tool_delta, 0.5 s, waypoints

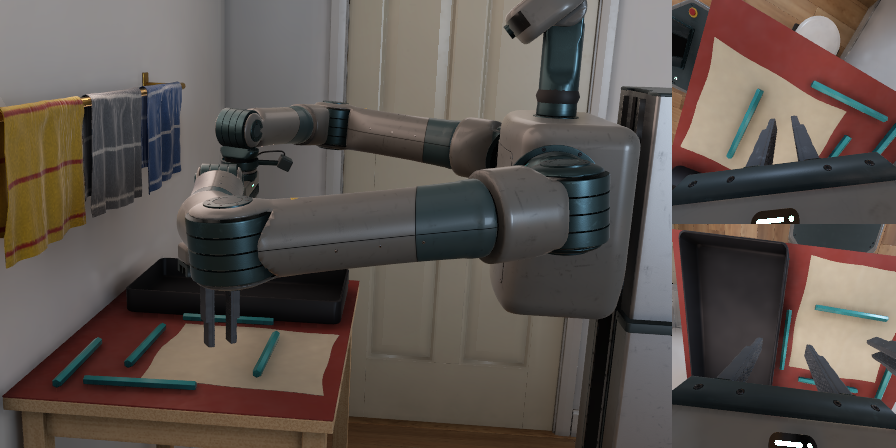R -169 408 1405, 1 100 9, -9 9 -99, 79. L -179 483 1196, 0 100 0, -86 0 -51, 28. Base. Camera 539, 1 23 97, 100 -3 0

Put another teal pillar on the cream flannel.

R491507519506500499485 L505555500499499457500 B500500500
